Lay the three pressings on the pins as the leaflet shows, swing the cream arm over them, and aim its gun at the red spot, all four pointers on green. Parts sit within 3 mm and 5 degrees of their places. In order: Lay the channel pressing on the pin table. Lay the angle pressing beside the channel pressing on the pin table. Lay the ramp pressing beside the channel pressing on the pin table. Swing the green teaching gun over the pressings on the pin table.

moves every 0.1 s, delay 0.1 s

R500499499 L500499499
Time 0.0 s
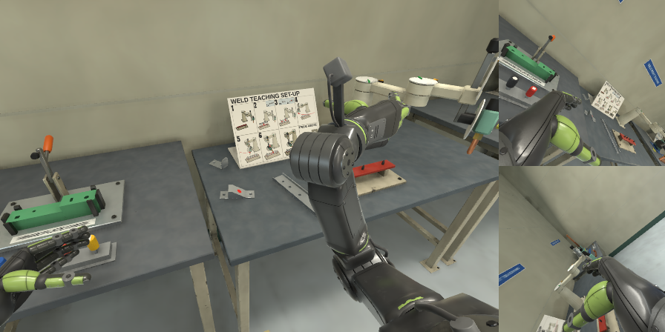C534 R554539364507509599599489494096t515488623i521606624m504606625r487607622l472604602e556607320 L428591318585515551552494415096t515512623i521394624m504394625r487393622l472396602e417627211 E469534

L500490495500500503500
L499477490501500508500
L499465483503501512500
L501457476503501515500
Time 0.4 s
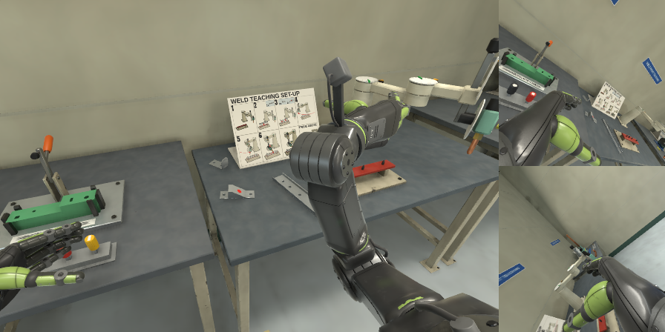C534 R554539364507509599599489494096t515488623i521606624m504606625r487607622l472604602e556607320 L428584315583521551552499415096t515512623i521394624m504394625r487393622l472396602e415625212 E469534

L502453470504502517500
L503453467505502518500
L503454468505502517500
L502453468505502516500e470470506
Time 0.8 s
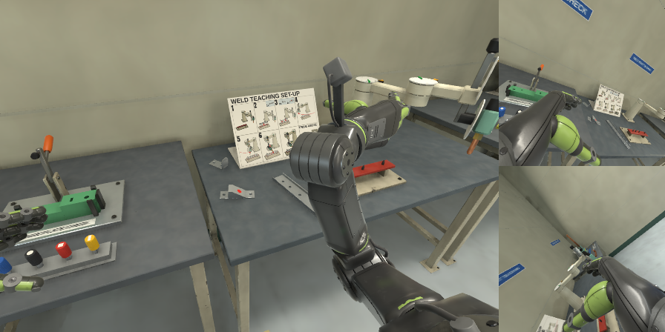C534 R554539364507509599599489494096t515488623i521606624m504606625r487607622l472604602e556607320 L429565302577539551549517414096t515512623i521394624m504394625r487393622l472396602e401616212 E469534

L500452470505502516500
L497451473504501516500
L494449478502500516500
L491448483501498516500
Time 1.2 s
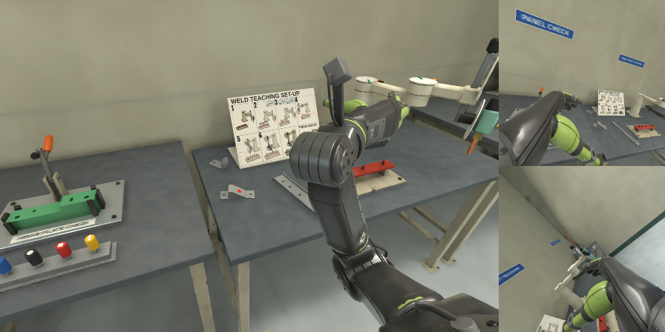C534 R554538364507509599599489494096t515488623i521606624m504606625r487607622l472604602e556607320 L427545290566553553541534415096t515512623i521394624m504394625r487393622l472396602e387600215 E469534

L489447490500497516500e478438516
L489446496499496517500e485435521
L491447501499495517500
L493450504499495517500
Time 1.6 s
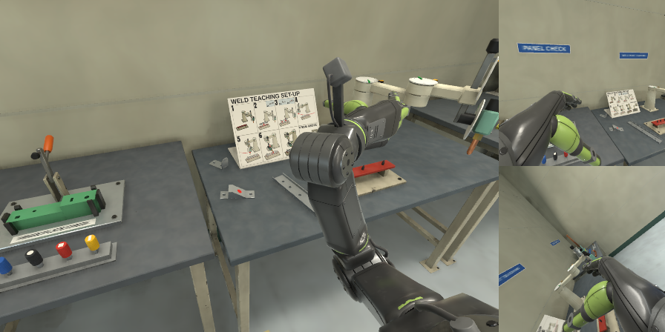C534 R554539364507509599599489494096t515488623i521606624m504606625r487607622l472604602e556607320 L422523287547569555536542417096t515512623i521394624m504394625r487393622l472396602e377572222 E469534

L496451505499495518500
L499451505500494518500
L499453503500495516500e510445505
L499456500500496514500e511451499
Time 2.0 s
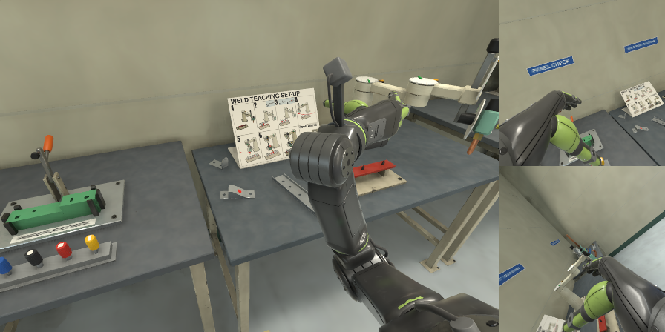C534 R554539364507509599599489494096t515488623i521606624m504606625r487607622l472604602e556607320 L419502290523579556530549418096t515512623i521394624m504394625r487393622l472396602e378545229 E469534

L499463497500497511500e510462497
L499470496501499507500e507472492
L499481496501500504500e504482491
hold
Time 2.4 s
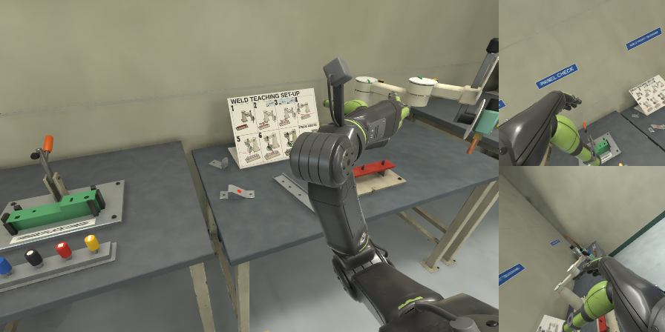C534 R554539364507509599599489494096t515488623i521606624m504606625r487607622l472604602e556607320 L417487289509582556525553419096t515512623i521394624m504394625r487393622l472396602e382527228 E469534

L500498498
hold
hold
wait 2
L501498497
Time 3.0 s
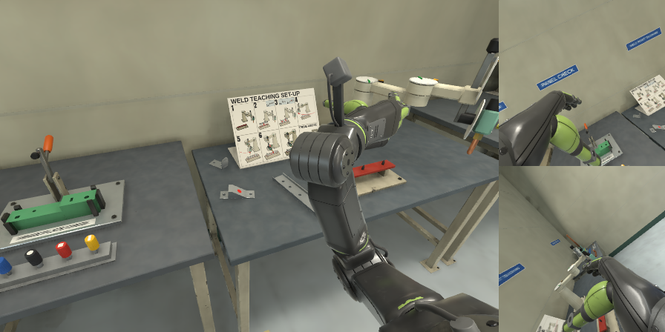C534 R554539364507509599599489494096t515488623i521606624m504606625r487607622l472604602e556607320 L417487289509582556525553419096t515512623i521394624m504394625r487393622l472396602e383526226 E469534

hold
hold
hold
B502498498
